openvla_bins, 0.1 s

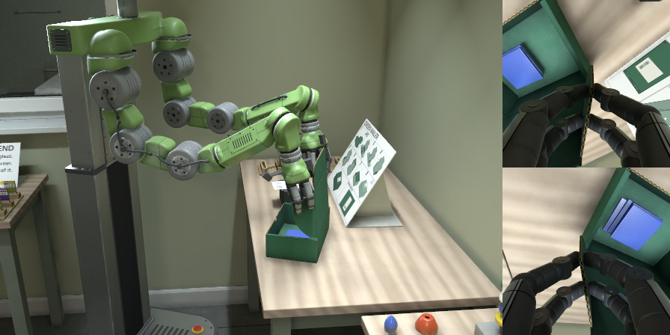R 148 111 1545, 25 90 36, -19 -32 93, 0, tips 18 -10 146, 18 3 145, -18 8 146, -18 -6 146. L 223 25 1775, 20 96 17, 70 -27 67, 0, tips 19 10 147, 18 -4 146, -18 -9 146, -18 6 145. Base. Camera 1599, -2 -94 -34

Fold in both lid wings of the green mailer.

127 127 132 137 151 132 0 128 128 128 128 128 128 128 128 128 128 128 128 125 130 126 118 106 120 1 128 128 128 128 128 128 128 128 128 128 128 128 128 128 128
